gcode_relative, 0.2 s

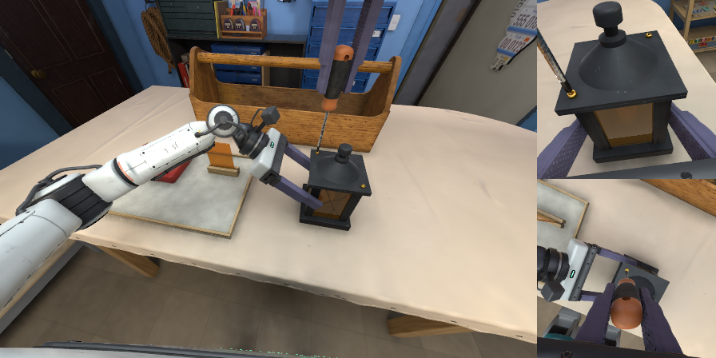R 496 -90 302, 0 0 -100, 14 -99 0, 33. L 451 -93 83, -11 -81 -57, -99 14 0, 102. Base. Camera 150 5 416, 69 4 -72, 6 -100 0

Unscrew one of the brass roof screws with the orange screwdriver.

T1 G91 G1 X0.3 Y0.1 Z-0.5 A0.0 B0.0 C-25.1 S0.2
T2 G91 G1 X0.0 Y0.0 Z0.0 A0.0 B0.0 C0.0 S88.0
